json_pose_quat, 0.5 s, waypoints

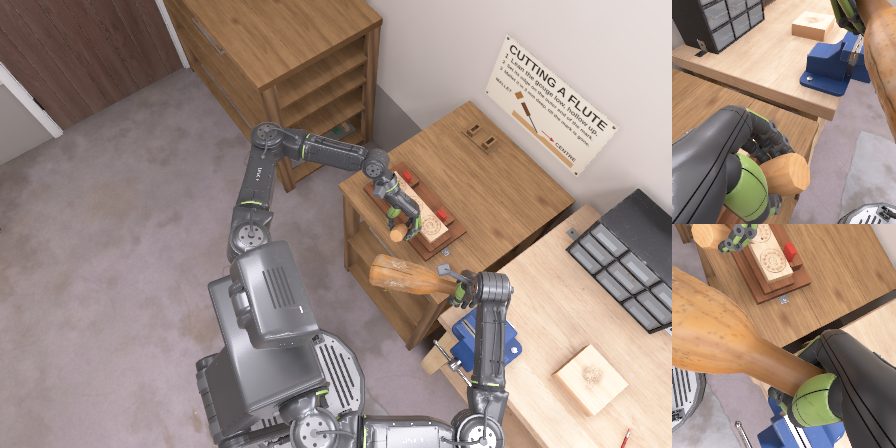R 473 -54 1070, -37 -20 -91, 62 67 -40, 0, tips 14 47 121, 21 45 123, 5 43 121, -13 47 122, -27 47 108. L 440 184 1016, -34 -43 -84, -85 53 7, 27, tips -10 -24 119, 22 -63 124, 5 -69 125, -11 -73 122, -28 -67 110. Base. Camera 95 -264 2278, 14 39 -91, 93 -38 -2
{"right": {"position": [0.473, -0.054, 1.070], "rotation": [0.137, -0.369, -0.904, 0.166], "gripper": 0.000, "thumb": [0.014, 0.047, 0.121], "index": [0.021, 0.045, 0.123], "middle": [0.005, 0.043, 0.121], "ring": [-0.013, 0.047, 0.122], "little": [-0.027, 0.047, 0.108]}, "left": {"position": [0.440, 0.184, 1.016], "rotation": [0.263, 0.474, -0.834, 0.108], "gripper": 0.027, "thumb": [-0.010, -0.024, 0.119], "index": [0.022, -0.063, 0.124], "middle": [0.005, -0.069, 0.125], "ring": [-0.011, -0.073, 0.122], "little": [-0.028, -0.067, 0.110]}, "base": [0.000, 0.000, 0.000]}

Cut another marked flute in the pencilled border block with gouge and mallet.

{"right": {"position": [0.472, -0.054, 1.072], "rotation": [0.148, -0.367, -0.904, 0.160], "thumb": [0.024, 0.082, 0.099], "index": [0.017, 0.013, 0.101], "middle": [0.005, 0.036, 0.117]}, "left": {"position": [0.470, 0.130, 1.007], "rotation": [0.166, 0.378, -0.907, 0.085], "gripper": 0.012, "thumb": [0.003, -0.057, 0.111], "index": [0.020, -0.049, 0.119], "middle": [0.005, -0.058, 0.122], "ring": [-0.012, -0.067, 0.121], "little": [-0.028, -0.065, 0.109]}}
